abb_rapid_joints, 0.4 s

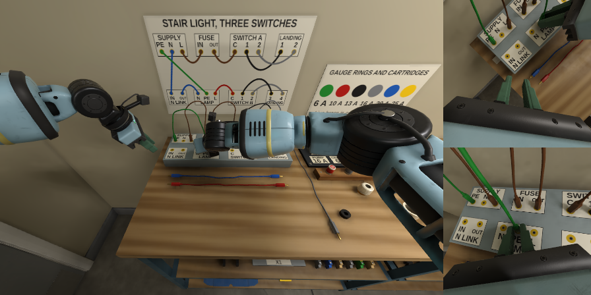R joints 120 6 -109 80 56 -52 73, 644 60 64, 63 24 -74, 34 -94 -1, 14. L joints 136 51 -111 99 101 -60 -13, 577 236 133, 28 -27 -92, -84 -54 -10, 23. Torso joints 415. Base. Head 0 42. Camera 193 0 469, 74 0 -67, 0 -100 0
T_ROB_R: MoveAbsJ [120.4,6.4,-108.8,80.5,55.9,-51.9,72.6], vmax, fine, tool0;
T_ROB_R: g_MoveTo 13.6;
T_ROB_L: MoveAbsJ [135.7,50.5,-111.2,99.3,100.6,-59.6,-12.5], vmax, fine, tool0;
T_ROB_L: g_MoveTo 23.5;
Set_torso [415.2];
Set_base [0.0,0.0,0.0];
Set_head [0.1,41.9];

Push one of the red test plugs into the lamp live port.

T_ROB_R: MoveAbsJ [120.3,6.6,-108.6,80.5,55.9,-51.6,72.6], vmax, fine, tool0;
T_ROB_R: g_MoveTo 27.5;
T_ROB_L: MoveAbsJ [135.7,50.5,-111.2,99.3,100.6,-59.5,-12.5], vmax, fine, tool0;
Set_base [0.0,0.1,0.0];
Set_head [0.0,41.9];
